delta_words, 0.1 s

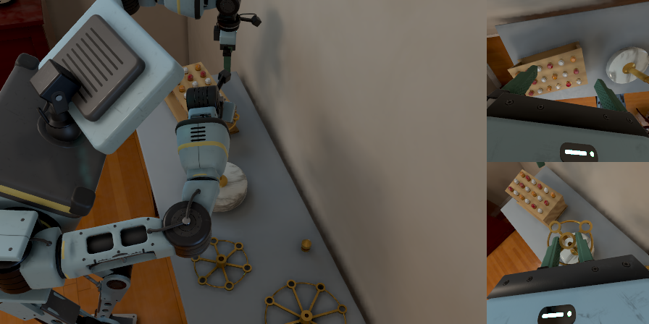R -26 902 988, 15 77 63, 97 0 -24, 29. L -6 939 1293, 1 100 0, -3 0 -100, 110. Base. Camera 1220, 3 74 67, 100 -5 0

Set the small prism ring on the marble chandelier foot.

R left 1 down 30 close 29 L right 0 B500500500
